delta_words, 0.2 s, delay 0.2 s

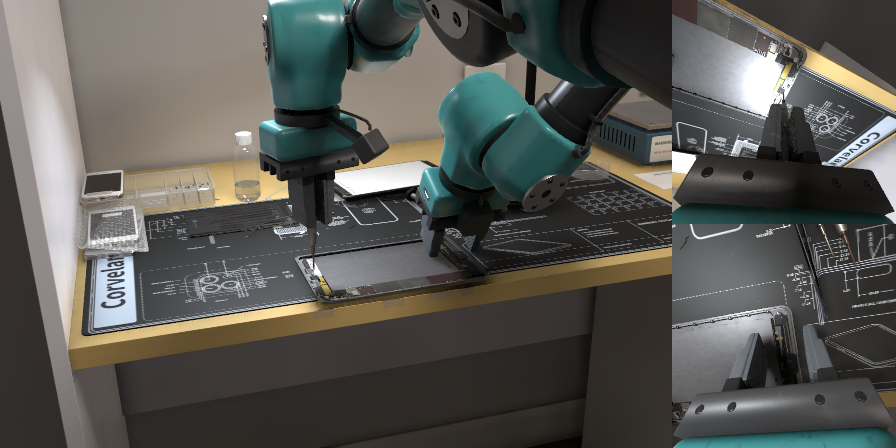R 128 371 890, -12 88 46, 96 0 27, 42. L -37 303 812, 0 100 0, -87 0 -49, 10. Camera 393, -1 37 93, 100 4 0

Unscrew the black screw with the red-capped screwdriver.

L down 2 cw 6 close 10
